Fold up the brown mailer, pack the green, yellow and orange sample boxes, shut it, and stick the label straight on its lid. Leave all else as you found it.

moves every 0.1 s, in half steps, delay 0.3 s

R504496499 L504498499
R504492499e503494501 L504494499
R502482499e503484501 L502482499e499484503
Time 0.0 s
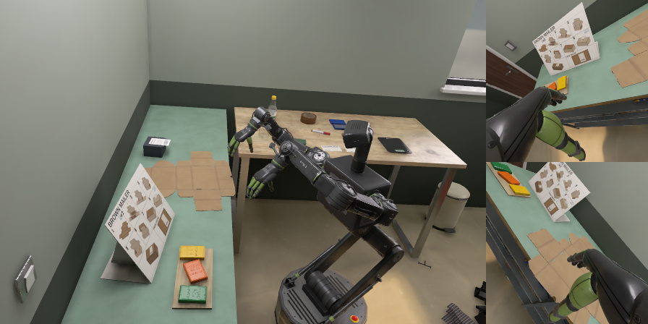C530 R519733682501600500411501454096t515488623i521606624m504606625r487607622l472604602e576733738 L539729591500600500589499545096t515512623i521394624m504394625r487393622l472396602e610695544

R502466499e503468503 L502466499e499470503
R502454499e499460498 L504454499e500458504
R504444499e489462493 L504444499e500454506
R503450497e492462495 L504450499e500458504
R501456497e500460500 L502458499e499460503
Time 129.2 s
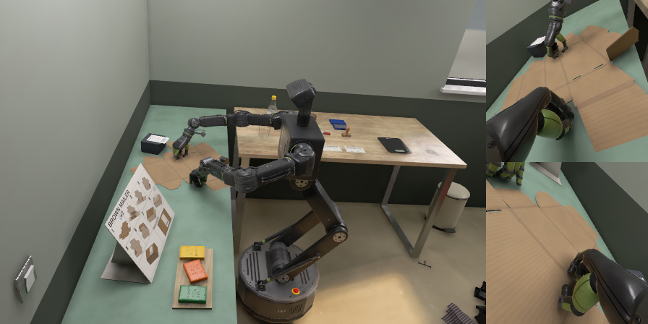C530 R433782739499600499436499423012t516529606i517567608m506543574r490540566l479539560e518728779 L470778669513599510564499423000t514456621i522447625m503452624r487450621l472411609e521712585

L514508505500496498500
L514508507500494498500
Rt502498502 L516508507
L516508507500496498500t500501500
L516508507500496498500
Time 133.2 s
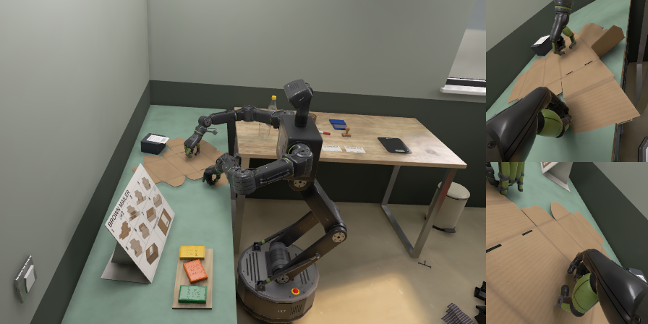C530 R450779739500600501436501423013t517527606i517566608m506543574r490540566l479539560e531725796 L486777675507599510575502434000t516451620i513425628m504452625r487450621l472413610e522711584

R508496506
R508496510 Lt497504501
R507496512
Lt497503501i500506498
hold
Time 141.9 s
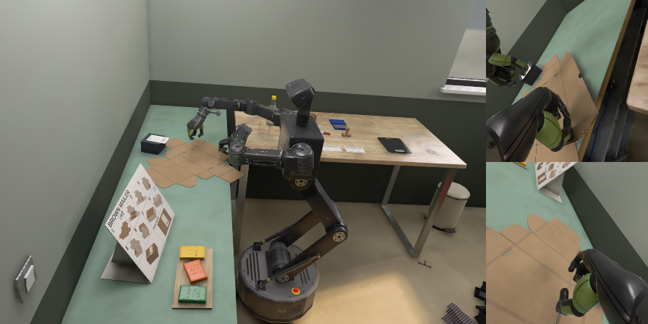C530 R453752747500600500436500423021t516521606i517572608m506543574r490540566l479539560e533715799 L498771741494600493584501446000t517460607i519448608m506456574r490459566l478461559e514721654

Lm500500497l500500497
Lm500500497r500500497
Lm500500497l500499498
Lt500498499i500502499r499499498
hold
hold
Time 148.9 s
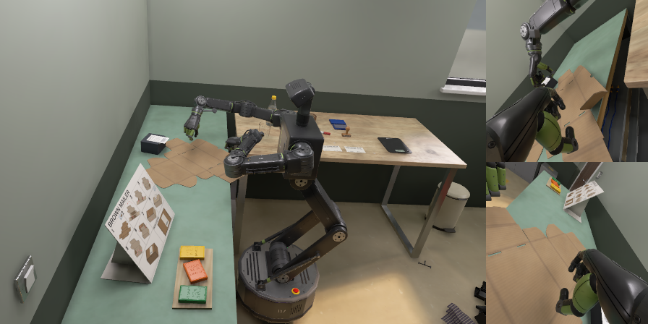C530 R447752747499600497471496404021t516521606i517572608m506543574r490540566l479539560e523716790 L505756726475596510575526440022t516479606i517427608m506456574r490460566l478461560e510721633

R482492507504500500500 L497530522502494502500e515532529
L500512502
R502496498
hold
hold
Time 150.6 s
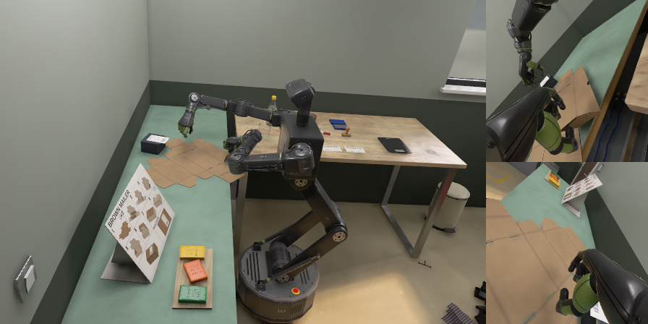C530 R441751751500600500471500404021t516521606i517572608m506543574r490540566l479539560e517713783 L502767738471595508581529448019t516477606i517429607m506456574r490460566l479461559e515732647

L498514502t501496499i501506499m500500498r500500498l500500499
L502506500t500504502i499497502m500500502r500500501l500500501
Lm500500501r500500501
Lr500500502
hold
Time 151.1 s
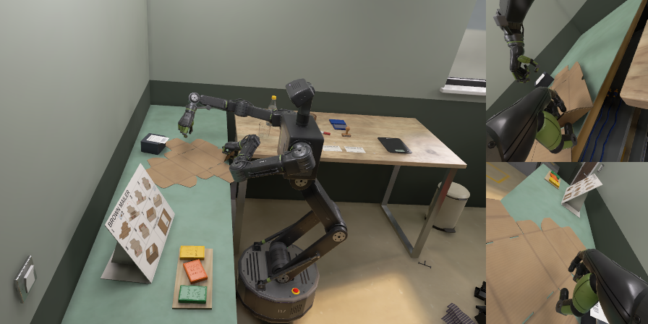C530 R441751751500600500471500404021t516521606i517572608m506543574r490540566l479539560e517713783 L501773739471595508581529448011t517472605i518435606m506456572r490460564l479461559e518739647

Lt501495500i501505500
hold
Li501505500
Li501505500
Li500505500
Lt499499500i500505500
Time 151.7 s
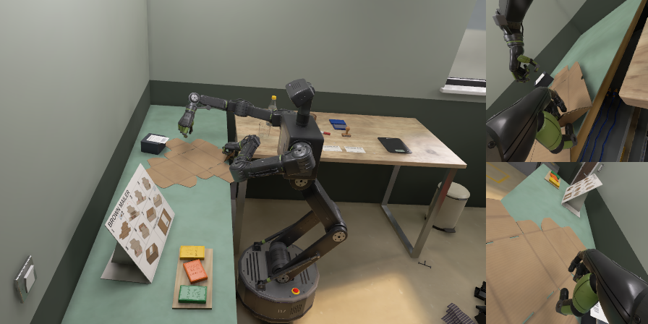C530 R441751751500600500471500404021t516521606i517572608m506543574r490540566l479539560e517713783 L501774739471595508581529448010t518471607i518436608m506456574r490460566l478461559e518739647

Lt499497500i500505500
Lt500496500i501505500
Lt500496500i501505500
Lt500501500i500505500
Lt500499499i500501499
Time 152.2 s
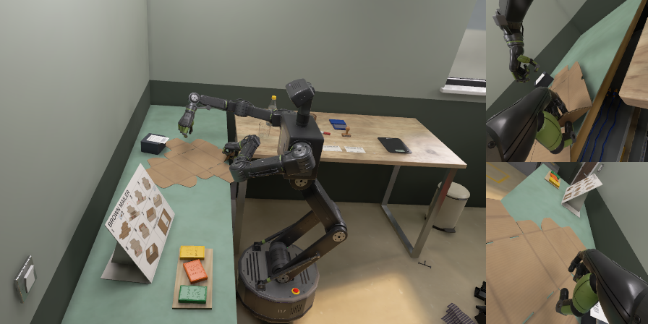C530 R441751751500600500471500404021t516521606i517572608m506543574r490540566l479539560e517713783 L501774739471595508581529448003t517468607i518443608m507456574r490460566l478461559e518739647

Lt501493496i501505496m500500498r500500498l501500499
Lt502486492i503510492m500500497r500500497l501500497
Lt502483490i503513491m500500497
Lm500500497r500500497
Lt502484491i503513492m500500497r500500497l501499497
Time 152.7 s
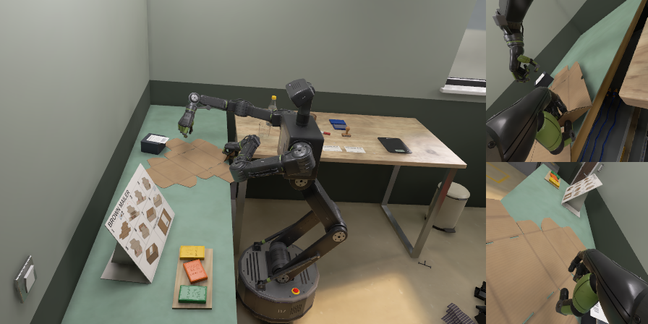C530 R441751751500600500471500404021t516521606i517572608m506543574r490540566l479539560e517713783 L501774739471595508581529448000t518465606i519448606m507456573r490460565l479461559e518739647

Li503514492m500500497
Lm500500497r500500497
Lm500500497r500500497l500500498
hold
Li503513491m500500497r500499497l500500498
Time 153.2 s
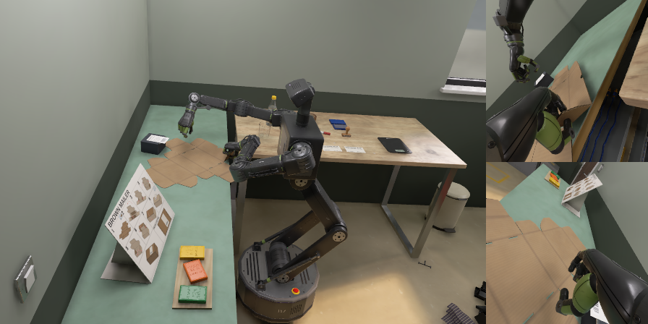C530 R441751751500600500471500404021t516521606i517572608m506543574r490540566l479539560e517713783 L501773739471595508580529448000t518464606i519449606m507455569r490460561l479460554e518739647

hold
hold
Lm500500497r499499499l500499499
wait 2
Lr500499499l500499499
hold
L500498498
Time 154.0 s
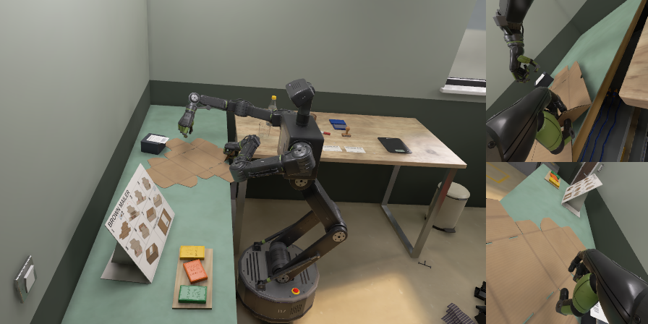C530 R441751751500600500471500404021t516521606i517572608m506543574r490540566l479539560e517713783 L501773739471595508580529448000t518464606i519449606m507454565r490458556l478459551e518739647

L500488498
L502478498
L502470498
L502470498
L502478500
hold
L502496498
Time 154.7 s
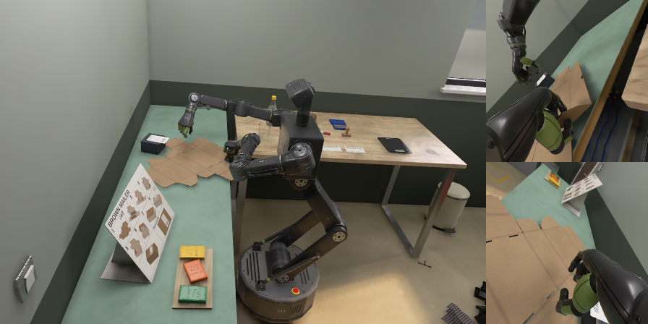C530 R441751751500600500471500404021t516521606i517572608m506543574r490540566l479539560e517713783 L501770739471595508581529448000t518464606i520450606m507454565r490458556l478458550e517738647

hold
L504498494
L507498482500502502500
L509498468500506500500
L510498458500510500500
L510498454500512500500e490498450
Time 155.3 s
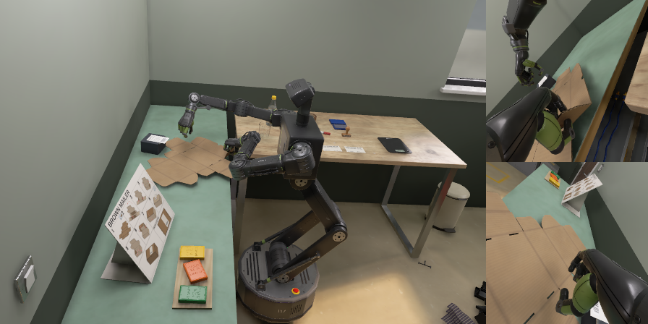C530 R441751751500600500471500404021t516521606i517572608m506543574r490540566l479539560e517713783 L501768739471595508580529448000t518464606i520450606m507454565r490458556l478458550e517737646

L510498448498512500500e489492441
L511496444498512500500e491492436
L509498440500514500500
L507498434500516500500
L505498430500516500500
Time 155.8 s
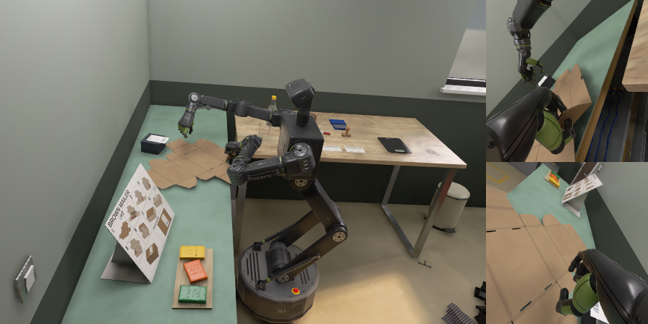C530 R441751751500600500471500404021t516521606i517572608m506543574r490540566l479539560e517713783 L504767727471595511574529440000t519464606i520450606m507454564r490458556l478458550e514736631

L503496428500516500500
L501498426500518498500e516480401
R504498496 L499498424500518498500e521468397
R516500491498498502500 L496498420500518500500
R533504483496498502500 L494498420500520500500
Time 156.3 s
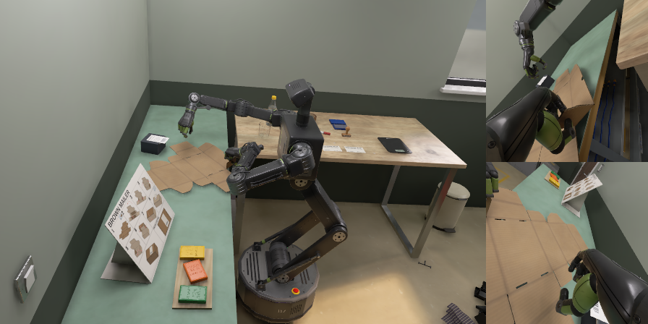C530 R441751751500600500471500404021t516521606i517572608m506543574r490540566l479539560e517713783 L505767709473595515564529429000t519464606i520450606m507454564r490458556l478458550e517734606

R541506482494500502500 L490500421500520498500
R541504480494500502500e529510533 L488498421500518498500
R539504480494500502500 L485498423500518500500
R537506480 L481498423500520500500
R537506480494498500500 L479500427498518500500e543434444
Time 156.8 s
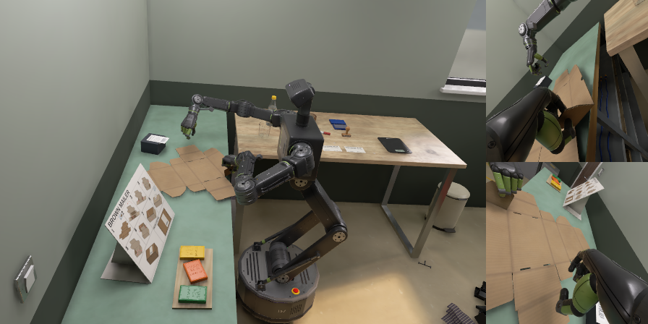C530 R446752748499600498472497404021t516521606i517572608m506543574r490540566l479539560e522716788 L503768690477595519552529420000t519464606i520450606m507454564r490458556l478458550e525727584

R537506482494498502500 L477498431500516500500t500483489i503513490m500501499r500499500
R535506484494500502500 L479498441500516498500
R531504485 L480498449500514498500
R531504485496500500500 L480498453500512500500e517458489
R533504483494498502500 L478498453498512500500e521494485
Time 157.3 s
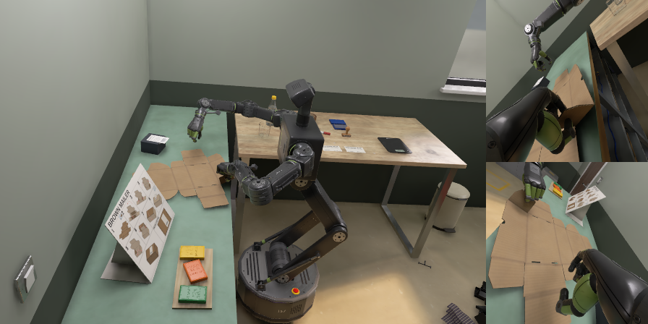C530 R457754742497600492473492404021t516521606i517572608m506543574r490540566l479539560e531719797 L497768668480595523536529411000t519464606i520450606m507455563r490457556l478458550e539708566

R535504482494498502500 L480498455498512500500e523520483
R535504482496498502500 L482496457500512500500e521526485
R537506482496500500500 L482498459502512500500e516528491
R537506482494500500500 L482498465502512500500
R537504482494498502500 L483500471500510500500
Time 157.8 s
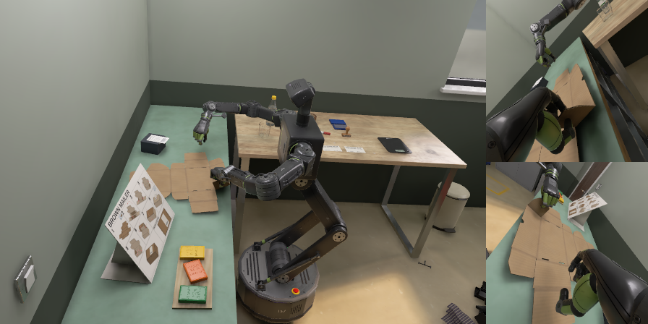C530 R465756738496599488474487404021t516521606i517572608m506543574r490540566l479539560e537720801 L491768656483595525526528408000t519464606i520450607m507455562r490457556l478458550e545706562

R539506482494498502500 L493514484
R539506482494500502500 L500524494
R537506482494500502500 L502524500
R535504484494500502500 L502520500
R520502491
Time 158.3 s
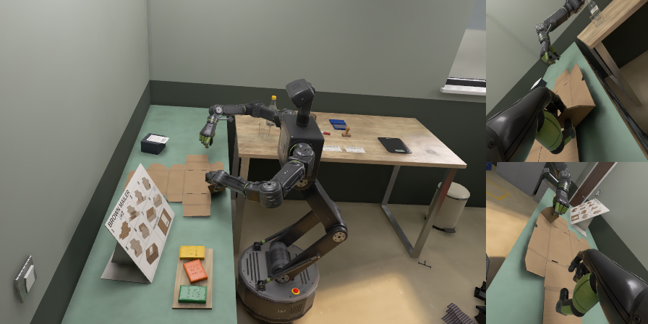C530 R475758733495598483474482405021t516521606i517572608m506543574r490540566l479539560e543721805 L487770648485595527519529406000t518464606i520450607m507455562r490457556l478458550e547711561

L500516500
L498514502
R498500500
hold
hold
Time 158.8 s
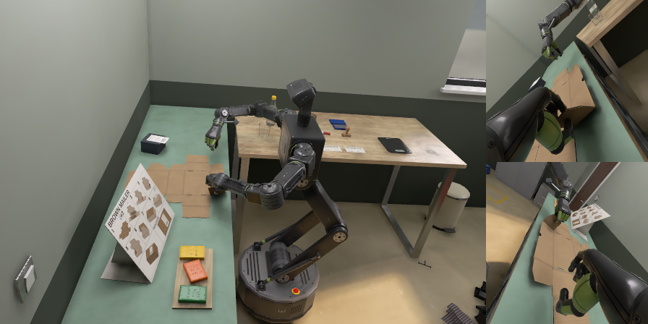C530 R480759730494598480474479406021t516521606i517572608m506543574r490540566l479539560e546721807 L487772648485595527519529406000t518464606i520450606m507455562r490457556l478458550e547712561

R500498500
R498500502
hold
hold
R500504496500498500500
R499532486500490500500
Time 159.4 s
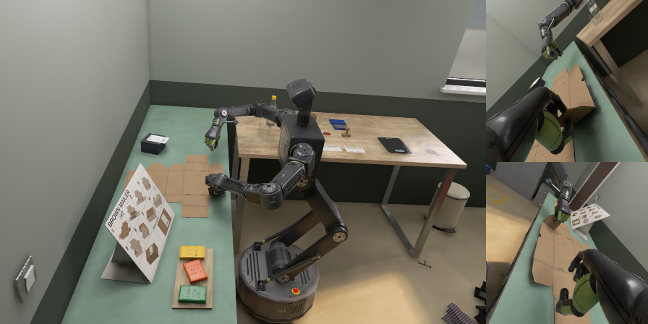C530 R480759730494598480474479406021t516521606i517572608m506543574r490540566l479539560e546721807 L487772648485595527519529406000t518464606i520450606m507455562r490457556l478458550e546713561

R495564472500480500500
R494580466500476500500e463534468
R493580468500478500500
R497562478500488500500
R501546488502496500500
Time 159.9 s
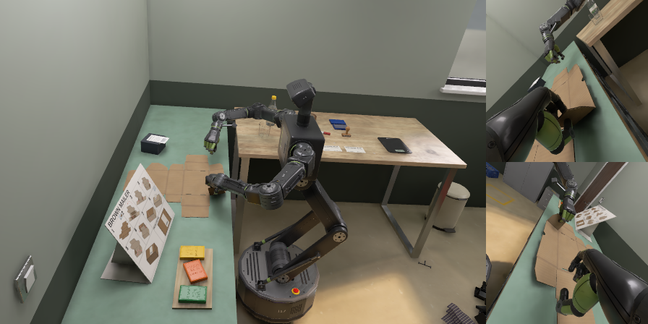C530 R480766727496598479482479404021t516521606i517572608m506543574r490540566l479539560e543725804 L487772648485595527519529406000t518464606i520450606m507455562r490457556l478458550e546713561

R500530494
R500518494
R502510490
R505510484
R503508478
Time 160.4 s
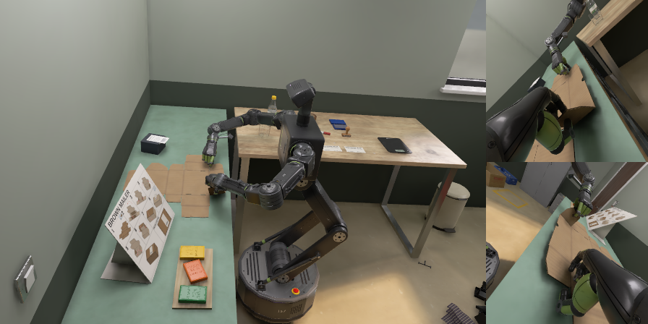C530 R479782721498598480492480402021t517521606i517572608m506543574r490540566l479539560e538732798 L487772648485595527519529406000t518464606i520450606m507455562r490457556l478458550e546713561

R503504478
R505496484t501500502
R505486486
R503478488
R503470486
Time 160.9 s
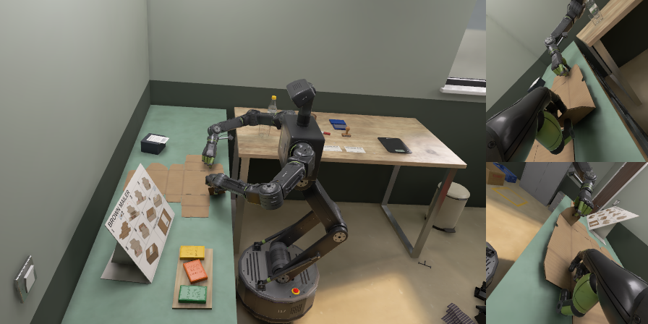C530 R479782719498598481492481402023t516520606i517572608m506543574r490540566l479539560e537732797 L487772648485595526519529406000t518464606i520450606m507455561r490457556l478458550e546713561

R505464482t501503498
R505460478498500500500t501504498
R505458468t501505498
R506460460t501505498
R508466452496500500500
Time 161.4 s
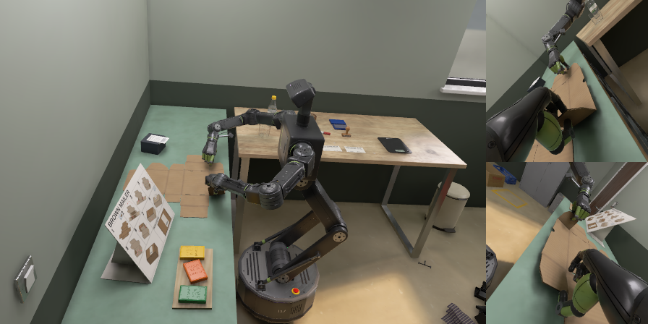C530 R479775717498598480492480402025t516518608i517572608m506543574r490540566l479539560e536730797 L487772648485595526519529406000t518464606i520450606m507455561r490457556l478458550e547713561

R509474444494500500500t502505499e479494483
R509490442494500500500
R507502444494500502500
R508516448494500502500
R506526454494500500500
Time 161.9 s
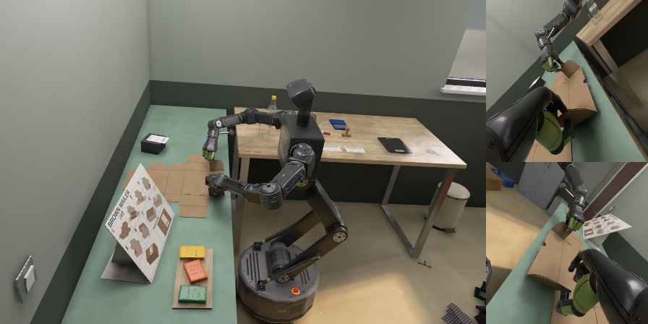C530 R480767705498597477492477403021t517522606i517572608m506543574r490540566l479539560e530729793 L487772648485595526519529406000t518464606i520450606m507454561r490457556l478458550e546712561

R506534460494500500500
R504538466494500502500t500499501
R503542474494500502500
R503540482494500502500t499498501
R502524490
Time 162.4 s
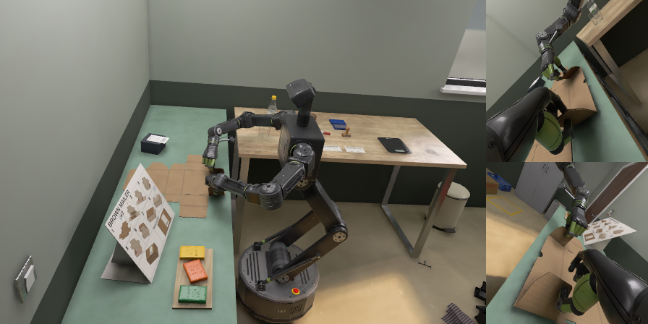C530 R481774692498596472492472404019t518524605i517572608m506543574r490540566l479539560e527735787 L487772648485595527519529406000t518464606i520450606m507455561r490457556l478458550e546713561

Rt499498501
R502512498
Rt499498502
Rt499498502
hold
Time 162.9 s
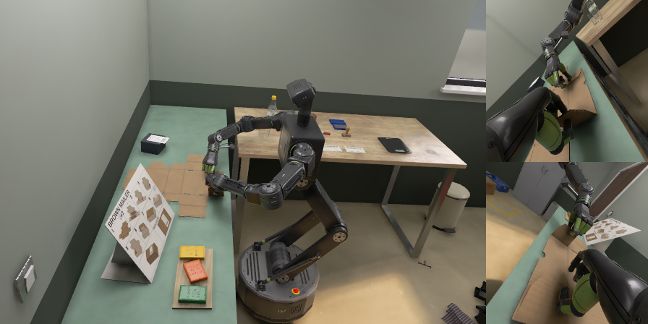C530 R482779689497595470492470405020t517522605i517572608m506543574r490540566l479539560e527738785 L487773648485595526519529406000t517464606i520450606m507454561r490457556l478458550e546713561

Rt499498503 Lt501487492i502510493m500500501
L500498504t500495498i500504498
Rt499498503 L498492506t500501500i500499500
L496486510498498496500t500503500i500497500
Rt499497503 L495484512498498494500t500505500i499495500
L495484512498498492500t499517499i498482500m500502503r500502503l500501503
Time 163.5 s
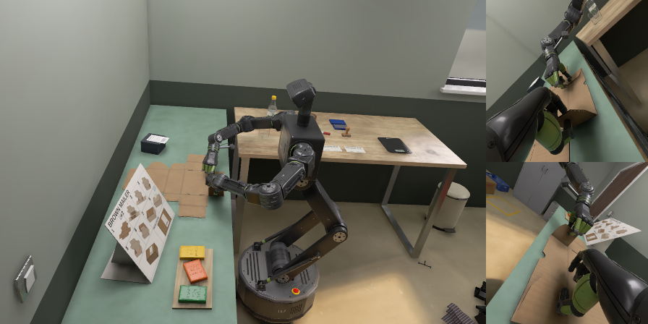C530 R482779688497595470492470405021t517522605i517572608m506543574r490540566l479539560e527738785 L487772649485595526519529406000t517465607i519450607m507454562r490457556l478458550e546713561

L495486512496498492500t498516500i497479501m500501506r500503504
L495486512496496494500t499510500i498484501m500503508r500501505l501502506
L495486512498496494500t500501500m500501507r500501503l500501503
Rt498496504 L495486512498498494500m499500506
L495488514498498496500r500500502l500500502
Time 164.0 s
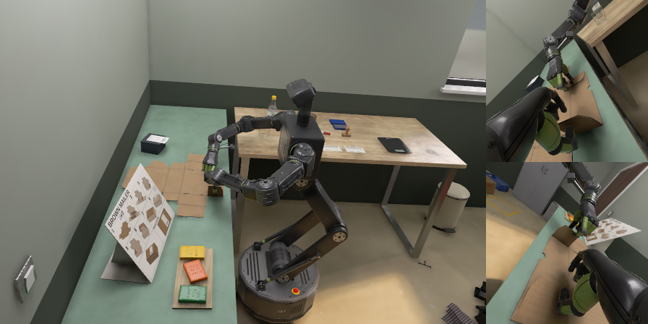C530 R482779688497595470492470405021t517522606i517572608m506543574r490540566l479539560e527738785 L485769652490597524523525406024t516482607i517429608m507456567r490459560l478460554e542709564

L497496530500498498500m500499503r500500502e477490517
L496506546504500500500e469494525
Rt499496503 L496518550m500500501r500500502l500500502
L496528546506500502500r500500502
L496534542506500502500t501499500
